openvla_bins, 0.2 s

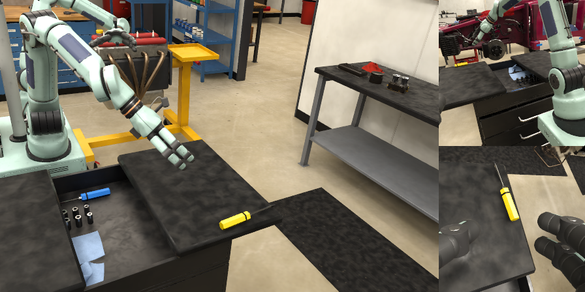R -103 30 1054, 67 69 28, 21 19 -96, 62, tips 0 -47 177, 15 38 178, -15 38 178. L -474 -455 1707, 13 55 -83, -99 0 -15, 152, tips 0 92 177, 15 -91 178, -15 -91 178. Camera 1748, 8 -87 -48

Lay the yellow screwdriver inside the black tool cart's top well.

154 151 134 125 106 134 93 128 126 128 128 128 128 128 128 128 128 128 128 128 128 128 255 128 128 128 128 128 128 128 128 128
